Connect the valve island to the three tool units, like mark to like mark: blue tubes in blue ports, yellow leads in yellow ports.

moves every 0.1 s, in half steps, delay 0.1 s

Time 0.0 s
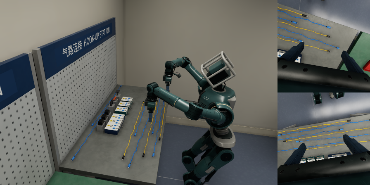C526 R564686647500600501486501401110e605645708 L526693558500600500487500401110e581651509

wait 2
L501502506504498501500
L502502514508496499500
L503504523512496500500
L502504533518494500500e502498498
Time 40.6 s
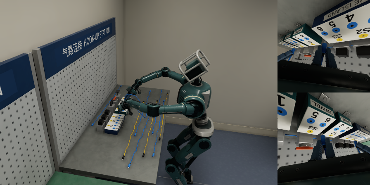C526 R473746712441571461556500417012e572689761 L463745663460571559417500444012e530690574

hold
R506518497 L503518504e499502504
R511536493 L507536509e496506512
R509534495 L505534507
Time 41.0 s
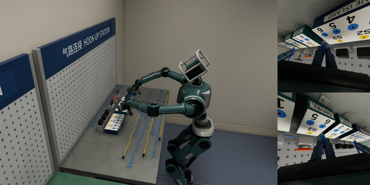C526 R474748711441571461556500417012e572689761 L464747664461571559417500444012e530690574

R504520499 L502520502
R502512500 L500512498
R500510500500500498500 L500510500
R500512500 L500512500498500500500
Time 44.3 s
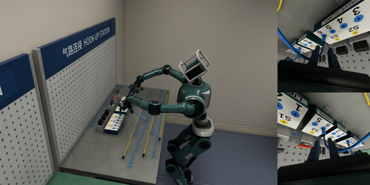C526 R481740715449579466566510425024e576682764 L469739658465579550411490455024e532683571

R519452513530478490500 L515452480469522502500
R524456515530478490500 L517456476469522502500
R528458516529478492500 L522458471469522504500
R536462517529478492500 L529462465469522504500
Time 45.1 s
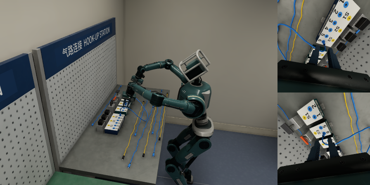C526 R493722722467594492587527459024e578667760 L478721645473594520404473494024e536668572

R549472525529480492500 L536472452469522502500e519464490
R549470525529478492500 L536472454469522502500e522466489
R549470527530478490500 L536472452469520502500
R549470525530478490500 L536470454469520502500
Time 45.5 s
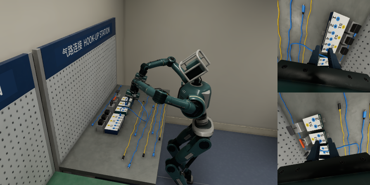C526 R506715728473596511595528484024e585659761 L487715634472596500406472519024e541659569

R549470525530480490500 L536470454469522502500
R549468525530480490500 L536470454467522502500
R549468525530480490500 L534470454469522502500
R547470524530478490500 L534470454469522502500
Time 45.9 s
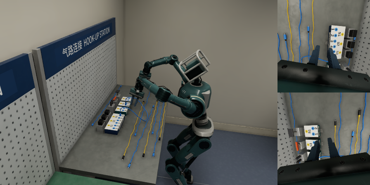C526 R516708734477593528597523504024e591655762 L495708624468593483411477540024e546654565

R547468524530478490500e532476502 L534470454469522502500
R547466524527480491500 L534470456469520502500
R547466524527480491500 L534468456469520504500
R547468526530478490500 L534468454469520504500e531476482
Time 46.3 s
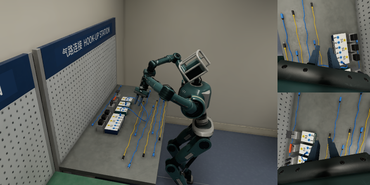C526 R525702739477588542596515522024e596651763 L502702615463588470418485556024e549651562

R545470524530480490500 L534470456469520502500
R538474519525484491500 L529472463474518501500
R528480514517488494500 L522480473482514500500
R515488508508492497500 L510490485490506501500
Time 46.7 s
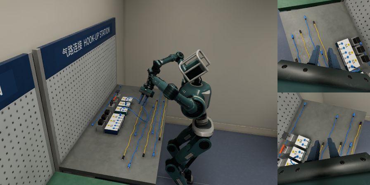C526 R534696744474579556592503538024e603649764 L509696606455579457428497569024e555647558

hold
hold
L500500500500500500500
R500500500
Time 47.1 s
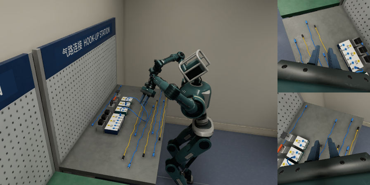C526 R536694745473577558591500541024e605649765 L510695604454577455430500571024e557646557

hold
R500504500 L500504500
R500516500e501512496 L500516500e502514502
R500534500e501530496 L500534500e502532502
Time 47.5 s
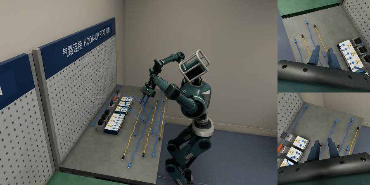C526 R536695745473577558591500541024e604649765 L510695604454576455430499571024e557646557

R500546500e498544498 L500546500e500544500
R500554500e496548501 L498554502e496548499
R500550500e496544501 L500550500e498544500
R500542500e498540500 L500542500e500540500
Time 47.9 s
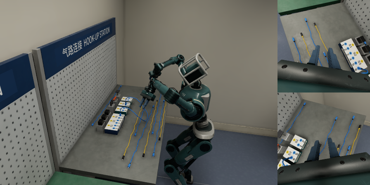C526 R536704745473577558591500541024e604658765 L510704604454576455430499571024e556654557

R500536500e498538498 L500536500e500540500
R500536500e500538498 L500536500e500540500
R500528500e501536496 L500528500e504536501
Re501522496 L500512500e504520501
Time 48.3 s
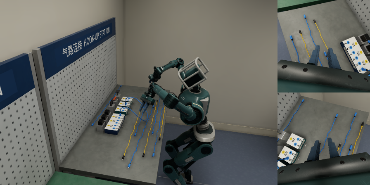C526 R536714745473577558591500541024e605668765 L510714604454576455430500571024e557665557

hold
hold
hold
hold
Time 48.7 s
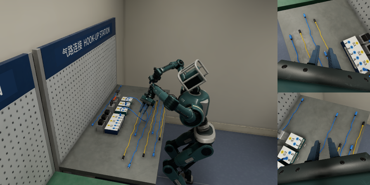C526 R536714745473577558591500541024e605669765 L510714604454576455430499571024e557666557

R500502500 L500502500
B501498500
B502495500
B503491500
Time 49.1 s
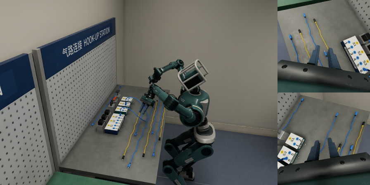C526 R536714745473577558591500541024e604669766 L510715605454577455430499571024e557666558

B505488500
B506484500
B507480500
B508477500
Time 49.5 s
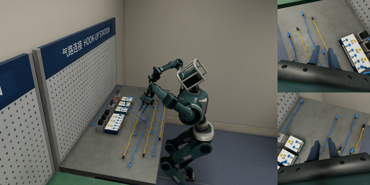C526 R535714751473577558591500541024e604669770 L509715611454577455430499571024e556666563

B510475499
B511472499
B512469500
B512467500
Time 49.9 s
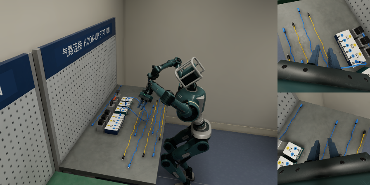C526 R533714763473577558591500541024e602669782 L507715623454577455430499572024e554666574

B513465500
B513464500
B514463500
B514462499
